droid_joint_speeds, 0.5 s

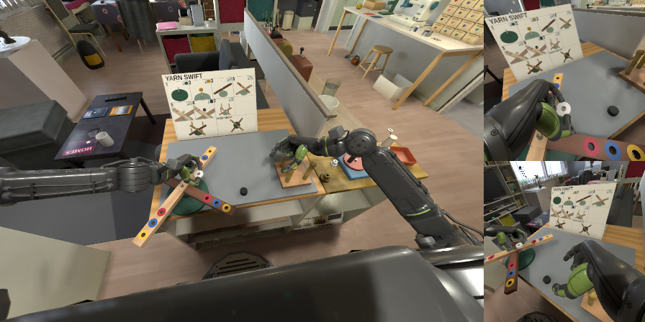R joints 5 52 -3 122 85 -62 28, 392 -181 198, -18 68 -71, 97 26 0, 37, tips 15 11 124, 15 83 126, 7 44 74, -10 40 66, -21 39 59. L joints 93 53 -122 124 26 -32 110, 422 88 129, -7 -49 -87, -99 16 -1, 15, tips 18 -25 107, 18 -66 108, 7 -45 63, -10 -43 56, -22 -42 51. Torso joints 444. Head -9 53. Camera 95 -12 624, 59 -9 -80, -15 -99 0

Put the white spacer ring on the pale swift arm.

[0.01, 0.00, 0.00, 0.00, 0.00, 0.00, 0.00, 0.62, 0.000, 0.000, 0.000, 0.000, 0.000, 0.000, 0.000, 0.000, 0.000, 0.000, 0.000, 0.000, 0.000, 0.000, 0.000, 0.04, 0.43, -0.12, -0.01, 0.31, 0.31, -0.62, 0.99, -0.001, 0.006, 0.000, -0.003, -0.006, 0.002, 0.000, 0.000, 0.000, 0.000, 0.000, 0.000, 0.000, 0.000, 0.000, -0.003, 0.00, 0.00]
